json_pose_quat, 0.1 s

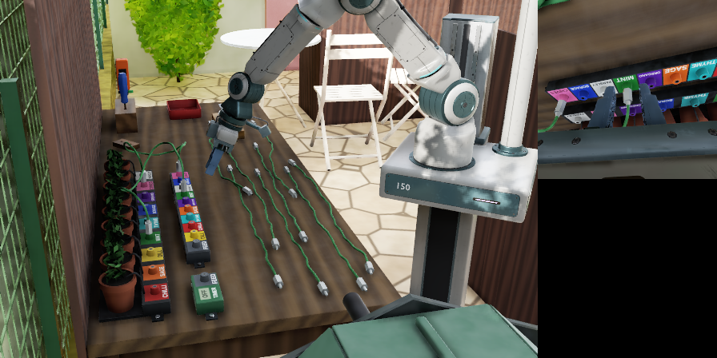R 346 -517 105, 21 -36 -91, 87 50 0, 29. Base. Camera 1598 255 699, -83 -40 -39, -44 90 0
{"arm": {"position": [0.346, -0.517, 0.105], "rotation": [0.186, 0.490, 0.845, -0.106], "gripper": 0.029}, "base": [0.000, 0.000, 0.000]}

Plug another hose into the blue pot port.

{"arm": {"position": [0.344, -0.495, 0.109], "rotation": [0.103, 0.541, 0.832, -0.068]}}
